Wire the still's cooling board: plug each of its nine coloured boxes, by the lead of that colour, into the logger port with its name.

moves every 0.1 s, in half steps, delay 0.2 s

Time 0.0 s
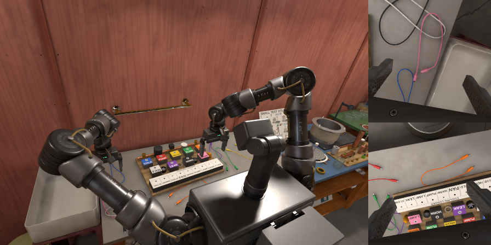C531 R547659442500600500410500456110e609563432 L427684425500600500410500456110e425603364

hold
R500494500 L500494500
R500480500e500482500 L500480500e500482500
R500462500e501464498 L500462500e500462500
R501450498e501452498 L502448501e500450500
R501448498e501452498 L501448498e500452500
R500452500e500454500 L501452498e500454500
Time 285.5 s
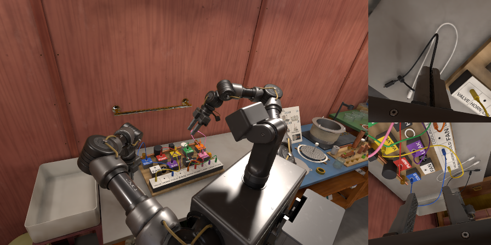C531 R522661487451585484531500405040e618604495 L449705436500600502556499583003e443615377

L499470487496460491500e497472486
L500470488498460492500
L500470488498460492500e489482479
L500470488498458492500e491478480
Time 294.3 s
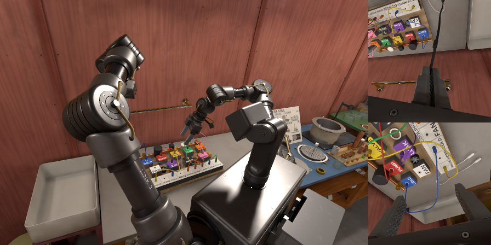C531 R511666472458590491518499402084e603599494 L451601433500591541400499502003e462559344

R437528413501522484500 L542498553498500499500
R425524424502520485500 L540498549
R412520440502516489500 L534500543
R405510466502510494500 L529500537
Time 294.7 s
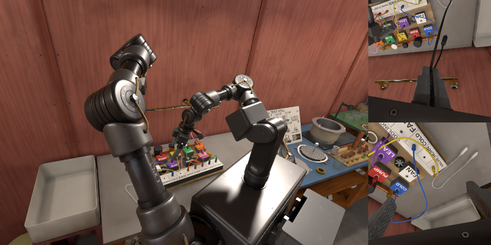C531 R499671454467594498502499400110e577593487 L459601443501592540400500501003e469559354

R405504485 L526500533
R422500500e444504462 L523500527499500502500
R441500503 L519500522
R453498503
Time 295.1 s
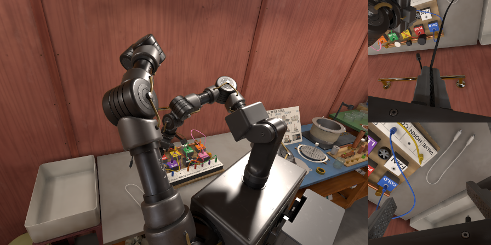C531 R481673448471596501496500400110e555593477 L465601450501592540400500501003e476561362

R457498501
R457498501 L499498497
R455500500
R457500501 L500500500
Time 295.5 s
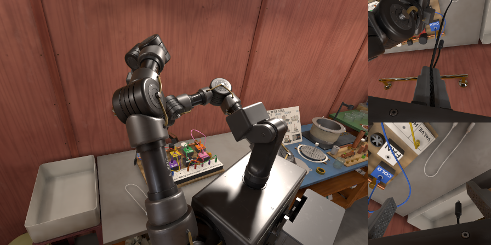C531 R471673448471596501496500400110e548594471 L467601452500592539400499501003e480561365

R463500503
R476498501
R490498501
hold
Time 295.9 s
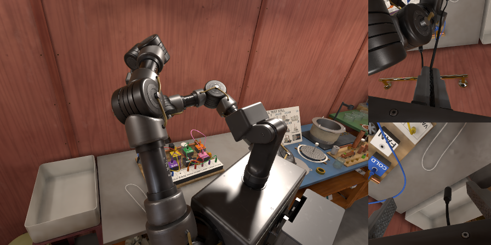C531 R463673449471596501496500400110e542595467 L467601452500592539400499501003e479561365

hold
hold
hold
hold
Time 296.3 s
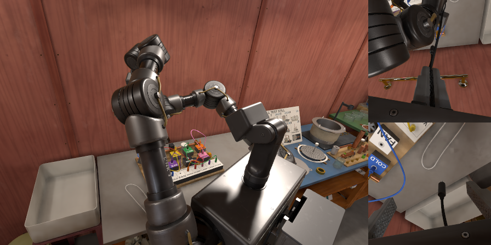C531 R463673449471596501496500400110e541595466 L467601452500592539400499502003e479561365

hold
hold
hold
hold
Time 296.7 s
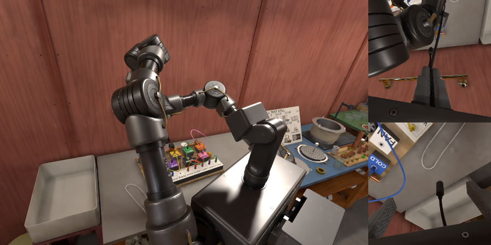C531 R463673449471596501496500400110e541595466 L467601452500592539400499502003e479561365

hold
hold
hold
hold
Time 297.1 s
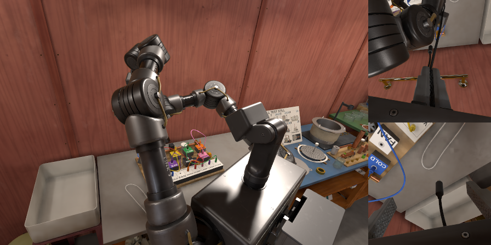C531 R463673449471596501496500400110e541595466 L467601452500592539400499501003e479561365

hold
hold
hold
R487516501501500510465
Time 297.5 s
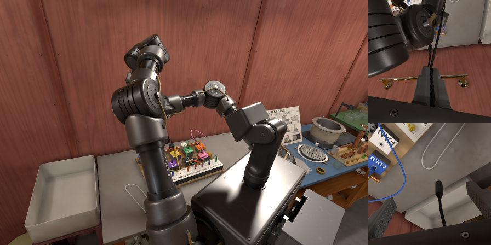C531 R463673449471596501496500400110e541595466 L467601452500592539400499501003e479561365

R477530499500500519500
R478528501499500516500
hold
hold
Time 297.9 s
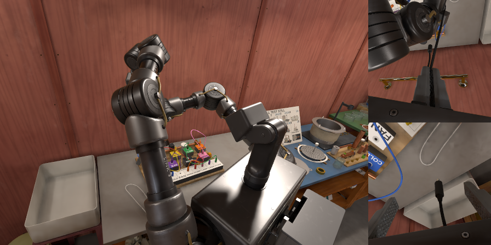C531 R460677449464593501497500400096e541598468 L467601452500592539400499501003e479561365

hold
hold
hold
R502500501
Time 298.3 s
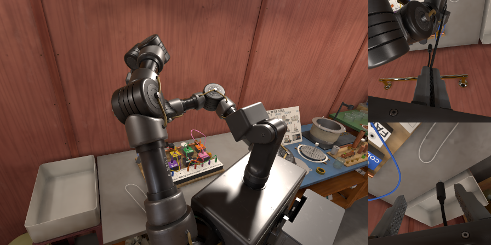C531 R459677449462593501497500400075e542600470 L467601452500592539400499502003e479561365

hold
hold
hold
R501500498500500500460
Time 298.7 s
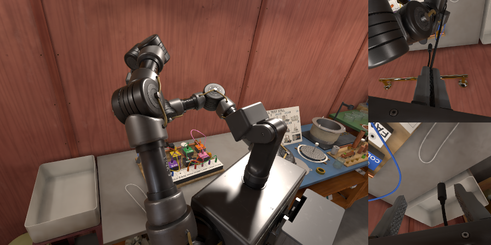C531 R459677449462593501497500400075e542600470 L467601452500592539400499502003e479561365

R500500500500500500460
R500500500500500500460
R500500500500500500460
R501500498500500500460
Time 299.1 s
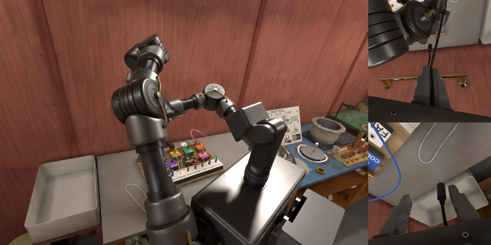C531 R459677449462593501497500400051e542600470 L467601452500592539400499501003e479561365

R500500500500500500471
hold
R500500500
hold
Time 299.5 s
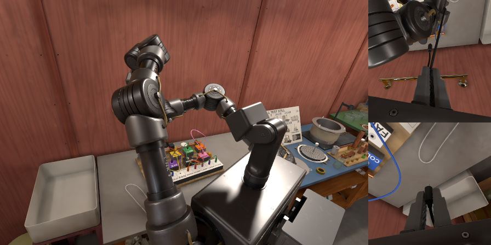C531 R459677449462593501497500400011e542600470 L467601452500592539400499501003e479561365

hold
R534502510501492498500e528490520 L522518507
R570504520501482498500e558486543 L544540516
R598504531501476498500 L562560525
R611508534499474497500 L568572527
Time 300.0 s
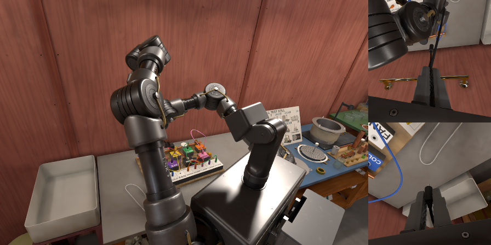C531 R465678450463593500502501400011e547598473 L470605453500592539400499501003e478562366

R606530534499476497500 L553586521
R592556527500478496500 L533596511e453534511
R559588516500484496500 L514604504e447540509
R526606507 L504606500e449544510
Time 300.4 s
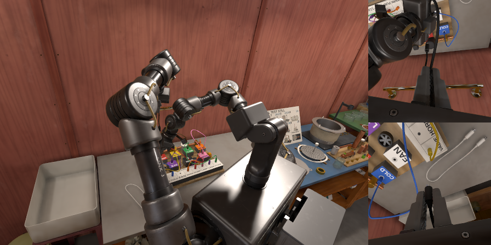C531 R485683457464593494518501402011e563601485 L481621458499592539400499501003e471568369

R508616503 L498604499e449548513
R502610501 L498598499e458546514
R502592501 L500580500
R503570499 L501560498
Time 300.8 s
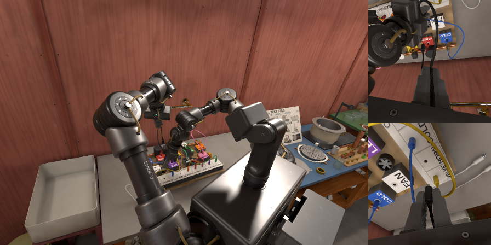C531 R488702458466594493521500402011e563611489 L481639458500592539400499502003e464574370

R501538498 L502532497
hold
hold
L500498500
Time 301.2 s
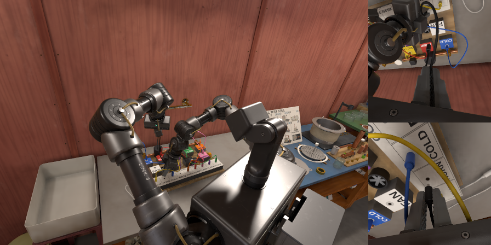C531 R489714458466594493521500402011e561622490 L481649458500592539400499501003e459581372

R500500500
hold
R500500500
hold
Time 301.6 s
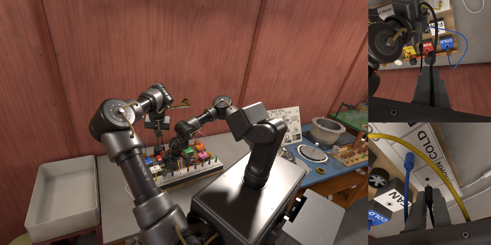C531 R489714458466594493521500402011e561622490 L481649458500592539400499501003e459581373

R500502500
R500510500
R500520500499498502500
R500526500
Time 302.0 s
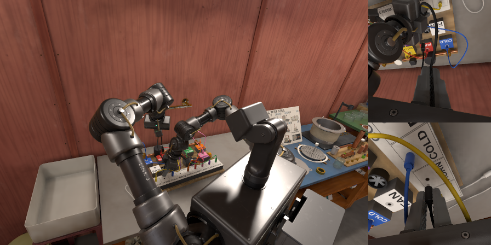C531 R489715458466594493521500402011e560623490 L481649458500592539400499501003e459581373

R502528501
R502524501
R502528501
R500528500
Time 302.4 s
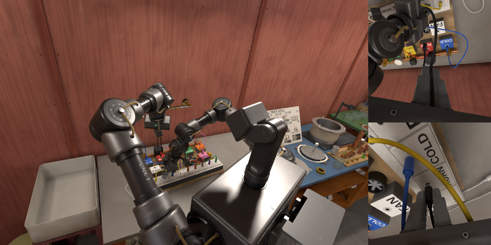C531 R489718458464593492522500402011e561626491 L482649457500592539400499502003e459581373

R500530500
R500530500
R500532500
R500532500
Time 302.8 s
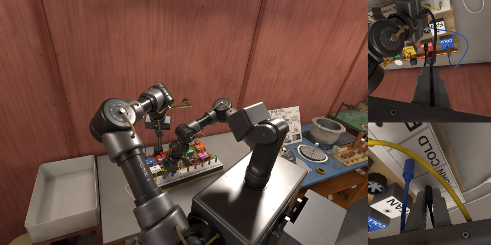C531 R489719458464593493522501402011e561626491 L482649457500592539400499502003e459581373

hold
R500528500
hold
hold
R500516500499500497529
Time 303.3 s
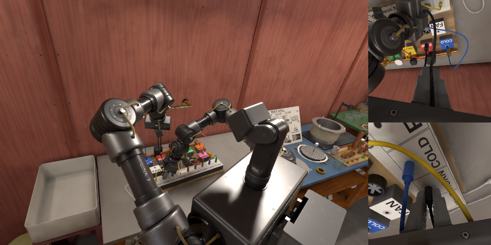C531 R489719458464593493522501402011e561627491 L482649457500592539400499502003e459581373

R500506500
R500502500
hold
hold
hold
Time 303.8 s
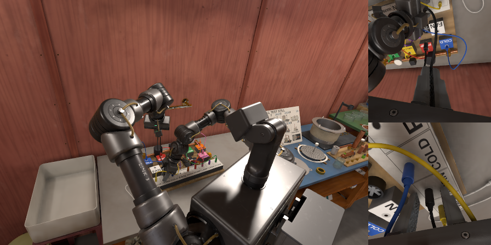C531 R489720458465593492522500402040e561627491 L481649458500592539400500501003e459581372

hold
hold
hold
hold
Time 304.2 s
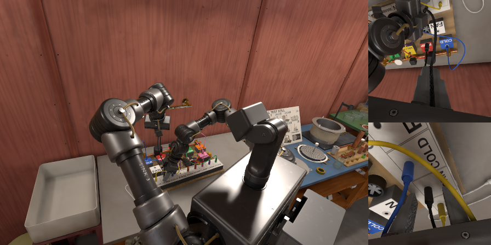C531 R489720458465593492522500402040e561627491 L481649458500592539400499501003e459581373

hold
hold
hold
hold
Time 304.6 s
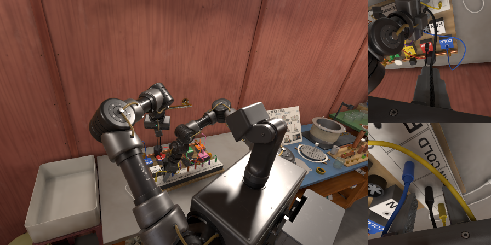C531 R489720458465593492522500402040e561627491 L481649458500592539400499502003e459581373

R511466502498500506506
R519428503497500512500
R523394505497500517500e570438520
R521384504495500518500 L506498499500502500500
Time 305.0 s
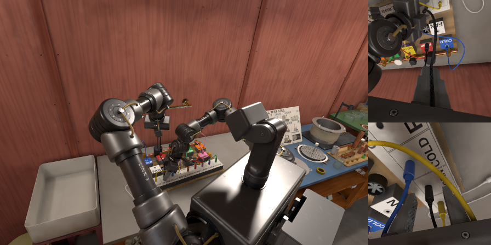C531 R490716458463593492522500402046e562626492 L481649458500592539400500501003e459581373

R515380502495500518500 L512498496503510499500
R518380505495500518500 L520498494507520497500
R539396513 L530498493509528496500
R566410523498500506500e600450506 L538498493512534496500
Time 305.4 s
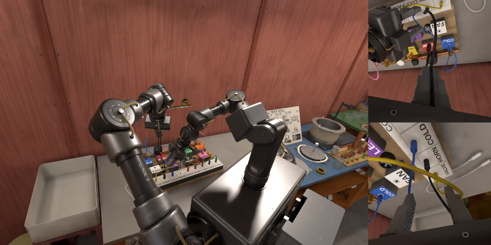C531 R494694459452587490521500402046e576615495 L483649457502592540400500506003e459581372

R588428529502500501500 L543498492512536496500
R600438537 L541498491512536496500
R598446547502500497500 L541498491510536495500
R587446553503500495500 L539496491510534495500e481510486
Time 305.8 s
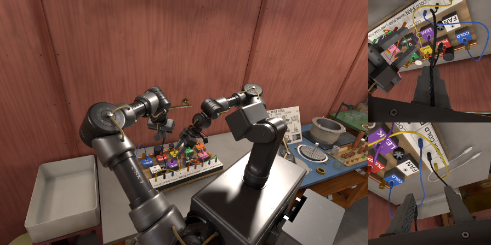C531 R509675464448585490521501402046e601605496 L491648456515588545405501530003e452583368

R564448541503500495500 L539498491510534495500
R538452519503500495500 L534496491511530497500
R503470495 L527498491509524496500
R478488479e469472492 L518498495507518497500
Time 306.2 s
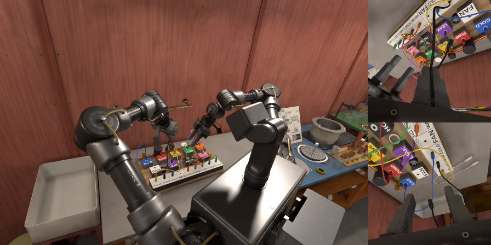C531 R522666472450586491521503402046e615603495 L498648454527584546413501549003e450585367

R475500480501500498500e467480496 L507500497
hold
hold
hold
